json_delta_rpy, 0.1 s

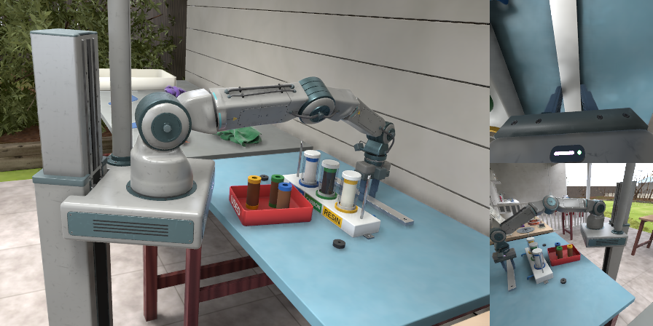R 669 350 17, -1 0 -100, 88 47 -1, 34. Base. Camera 240 -913 557, 1 94 -34, 100 1 7

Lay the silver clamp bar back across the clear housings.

{"arm": {"position": {"x": -0.9, "y": -0.5, "z": 15.8}, "grip": 0.23}}
